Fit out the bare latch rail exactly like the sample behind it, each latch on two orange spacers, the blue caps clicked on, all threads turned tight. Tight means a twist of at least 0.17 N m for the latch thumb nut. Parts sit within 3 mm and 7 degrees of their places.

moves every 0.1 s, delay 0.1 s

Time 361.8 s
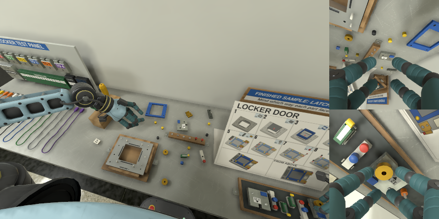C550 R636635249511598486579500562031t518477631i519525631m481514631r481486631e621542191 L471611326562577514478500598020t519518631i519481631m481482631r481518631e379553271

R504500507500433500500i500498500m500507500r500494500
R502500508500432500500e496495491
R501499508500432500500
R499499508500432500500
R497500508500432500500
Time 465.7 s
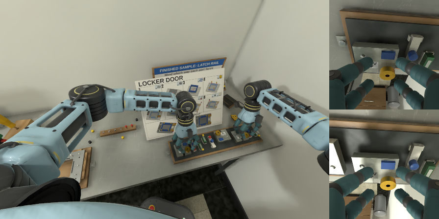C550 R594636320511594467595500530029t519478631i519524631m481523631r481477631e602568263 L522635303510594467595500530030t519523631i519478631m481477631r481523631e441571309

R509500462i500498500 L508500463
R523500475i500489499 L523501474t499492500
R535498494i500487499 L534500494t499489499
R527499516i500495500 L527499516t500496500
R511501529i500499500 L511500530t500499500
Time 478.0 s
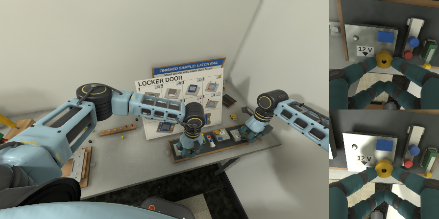C550 R599637316506598483594500533015t518484630i519516630m481505626r481495626e612568251 L526637299506598483594500533017t519516630i519483631m481495626r481506626e448570311

R494498502501530500500 L494499499500530500500t499484493i500526487m500512493r500488494
R495498502500522500500 L495499499500522500500t499481492i500529485m500515491r500485492
Lt499479490i500532482m500518489r500482489
Ri499470484m500480487 Lt500480490i500532481m500519488r500481488
Rt501520490i499471484m500481488r500519488 Lt500481491i500531482
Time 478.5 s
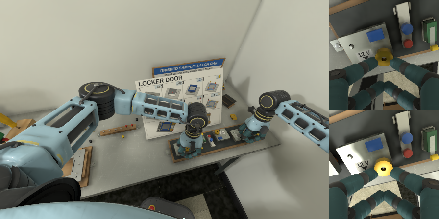C550 R597637316499598482600500493013t517485630i519515630m481505627r481494627e612570252 L524637298498598482600500493014t519515630i519484631m481495627r481506626e450569312

Rt501520491i499472485m500482489r500519489 Lr500482489
hold
L498500503501506500500
Ri499472486m500483490r500518490 L496500504501517499500
Rt502519491i499473486r500517490 L495499504501527499500
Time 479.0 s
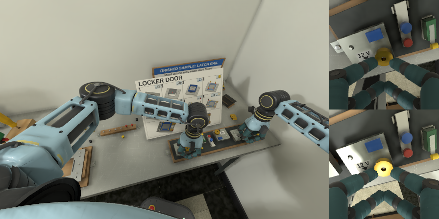C550 R597637316498598482600500492014t517485630i519515630m481505627r481494627e612570252 L524637298497598482599500487014t519514630i519484631m481495627r481505626e450569312

Ri499473486m500484490 L495499505500532500500
Rt502518492i499474487r500516491 L496499506500528500500
Ri498474487m500485491 L498500506501518500500
Rt501517492i498474487
Ri498474487 L501500506
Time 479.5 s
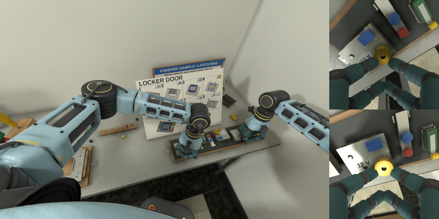C550 R597637316498598482600500492014t518485630i519516630m481505627r481494627e613570253 L522637299491598484588500453010t518511628i519485630m481495627r481505626e452568313

Ri498474487 Li500529483m500518489
R499499504501500500500t501517493i498474488r500515492 Lt501490495i500524486m500516490r500484490
Ri498474488 L503502506500500499500t501490496i500520490m500514492r500486492
Ri498474487m500486492 Lt501491497i500519491m500513493r500487493
R500499504t501515493i498475487r500514492 Lt501492496i500518491m500512493r500488493
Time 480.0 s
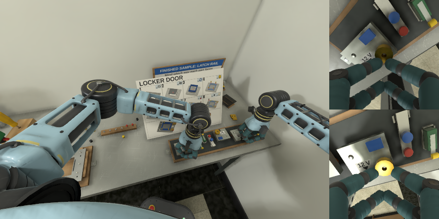C550 R597637316499598482600500492014t518486630i519516631m481505627r481494627e613570253 L522636299491598484588500452002t518509627i519490628m481495627r481506626e453567313

R500499504500502500500t501514494i498477489m500488494r500512494 Lt501493497i500516492m500510494r500490495
R499499504500512500500t501513494i498478489m500489494r500511494 Lt501495498i500514494m500509496r500491496
R497499504501523500500i498478490m500490494e502497499 Li500513494m500508496r500492496
R496499505501531500500t501513495i498479491m500490495r500510495 Lt501496498m500507496r500493496
R496499505501533500500i498479491 Li500512495m500507497r500494497
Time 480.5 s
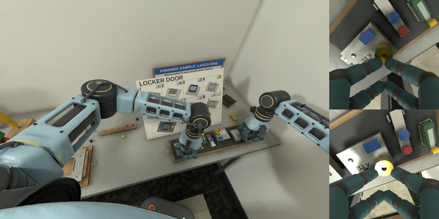C550 R597637316496598483597499476014t518485630i519516630m481505627r481494627e613570253 L522636299491598484588500452002t518509628i519490628m481494627r481506627e453567313

R498499505501524500500t501514494i497478490m500489494r500511494 Li500511495m500506497
R500499506501514500500i497480491r500511495
R502499506t502511495i497483492m500491495r500509496
Rt502510496i497485494m500493497r500507497
Rt502509496i497486494m500494497
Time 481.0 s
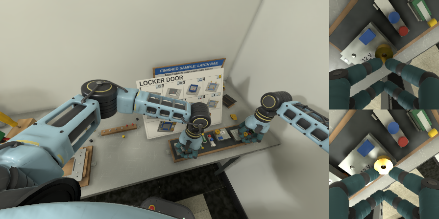C550 R595637316492598484588499452011t517486630i519514630m481505627r481494627e614570252 L523636299491598484588500452003t518509628i519490628m481494627r481506627e453567313

R503499506501500500500i497487494r500506497
R501502502500500500500i497487494m500495497 L501501502500500500500
Ri497487494
Ri497487494
Rt501508497i496488495
R500500501500500500500i496488495 L500500501500500500500
Ri496488495
Ri496488495
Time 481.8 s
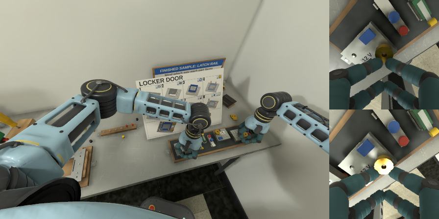C550 R595638316492598484588499452010t518487630i519514630m481506627r481494627e614570251 L522636298491598484587500451002t518509628i519491628m481494627r481506627e453567313

Ri496488495
Rr500505497 Lm500505497r500494497
Rt500504499i500494498m500498499r500502499 Lt500497499i500509496m500504497r500496498
Rt500499500i500501500m500501500r500499500 Lt500504501i500500499m500495501r500505501
Rt500498500i500502500m500503500r500497500 Lt500511503i500490503m500485504r500515504
Rt500496500i500504500m500505500r500495500 Lt500514503i500486503m500483504r500517504
Rt501492500i500507500m500510501r500490501 Lt500513503i500484504
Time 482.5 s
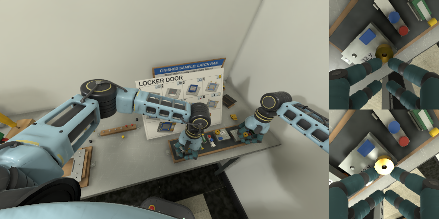C550 R594637315491598484588499452015t518485630i519516630m481508628r481492627e613570250 L522636298491598484587500451011t519516630i519488628m481486629r481514629e452567312

Rt501491501i500509501m500512503r500488503 Lt500506501i500487502
Rt501491501m500510503r500490503 Li500495501
R499500498t501492501i500502501m500507502r500493502 Lt500499500i500501500m500499500r500501500
Li500502500
Rt500496501r500497501 L499500499
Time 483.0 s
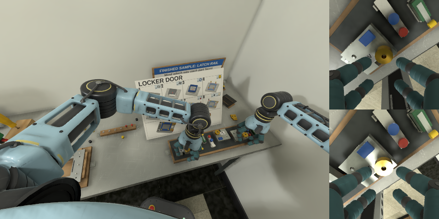C550 R594637315491598484588500452033t519475630i519524631m481521631r481479630e613570250 L522636298491598484587500451032t519524631i519475631m481476631r481524631e452567312

R500499501 L500501501
R501498504501500500500 L501502504501499499500
R502497505501490500500t500499501m500501500 L502502505501489499500
R504497503501472500500 L504501503501471499500
R506497500501454499500t500504500 L506500500501454500500
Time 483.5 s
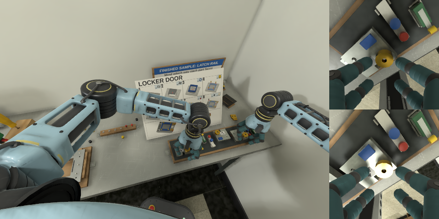C550 R595637316492598484589500454035t519472631i519523631m481522631r481477631e613570250 L522637299492598484589500454031t519523631i519476631m481476631r481524631e452567311

R507498499500443499500 L507499498500443500500
R506499499500446500500 L506500498500446500500
R504500499500457500500 L504501499500457500500
R503501499500472500500t500501500e499497504 L502502500500473500500
L501501500500486500500
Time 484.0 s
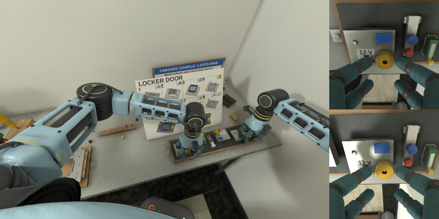C550 R598637316504599483597500525031t519476631i519523631m481523631r481477631e612569251 L526637299504599483597500525031t519523631i519476631m481476631r481524631e448570311

R500500500
hold
hold
hold
hold
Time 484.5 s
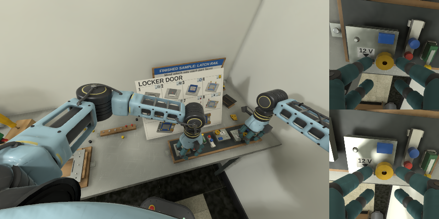C550 R599637316506599484594500533030t519477631i519523631m481523631r481477631e612568252 L526637299505599484594500533031t519523631i519476631m481476631r481524631e448570311

hold
hold
hold
hold
hold
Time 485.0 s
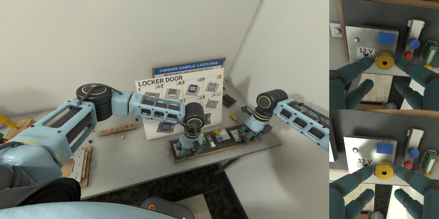C550 R599637316506599484594500533030t519477631i519523631m481523631r481477631e612568252 L526637299505599484594500533031t519523631i519476631m481476631r481524631e448570311

Rt500506500i500495500m500491501r500505500 L499500499t500495500i500506500m500510500r500490500
hold
Rt500506500i500495500m500495500r500505500 Lt500495500i500506500m500504500r500495500
Rt500505500i500495500m500496500r500505500 Li500506500m500503500r500497500
Rt500505498i500494498m500493497r500505498 Lt500495498i500507497m500506498r500494498
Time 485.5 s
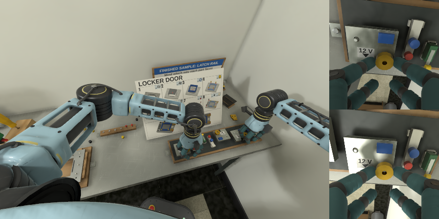C550 R599637316506599484594500533021t519482632i519520631m481516631r481481631e612568252 L526637299505599484594500533021t519519631i519481631m481484631r481516631e448570311

Rt500513494i500481492m500481491r500517492 Lt500486494i500520491m500519491r500481491
Rt500520490i500470484m500472484r500527485 L499500499500501500500t500478490i500530483m500529484r500471484
R499499499500502500500t500521490i500469484m500476486r500524487 L498500499500502500500t500478489i500532481m500525484r500475484
R499499499500505500500t500522489i500468482m500480487r500521488 L498499499500504500500t500477489i500533481r500478486
R499498499500507500500 L498499499500506500500i500532482m500521487
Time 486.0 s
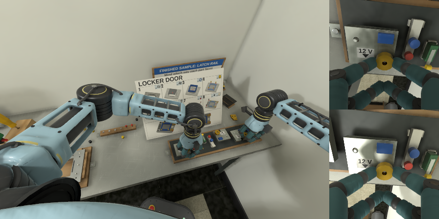C550 R598637316505598484595500532017t519484630i519517631m481503626r481493627e612568252 L526638299505598483595500531016t519517630i519484630m481495627r481505627e448570311

R498498499500507500500i500468482 L498499499500506500500
R498498499500506499500 L498499499500506499500
R499499499500499500500 L499499499500499500500
hold
hold
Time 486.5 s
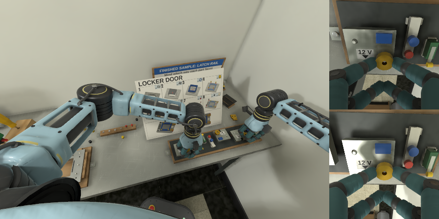C550 R598637316505598483596500527017t518484630i519517631m481503626r481493627e612569252 L526638299504598483596500527016t519517630i519484630m481495627r481505627e448570311

hold
hold
R499499499500502500500 L498499499500503500500
R499499499500503500500 L498499499500506500500
R498499499500504500500 L498499499500509500500
R498499499500505500500 L497499499500510500500
